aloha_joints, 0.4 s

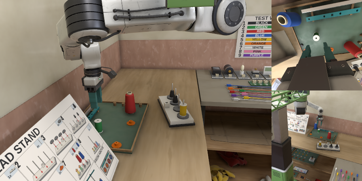R joints -34 93 114 97 -91 -66 -63, 777 -95 150, 0 0 -100, 2 -100 0, 46. Torso joints 560. Base. Camera 426 712 548, 20 -90 -38, -98 -20 -4
[-0.601, 1.630, 1.986, 1.686, -1.582, -1.152, -1.093, 0.49, 0.560, 0.000, 0.000, 0.000]

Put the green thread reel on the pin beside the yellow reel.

[-0.597, 1.617, 1.992, 1.668, -1.575, -1.149, -1.084, 0.49, 0.560, 0.000, 0.000, 0.000]
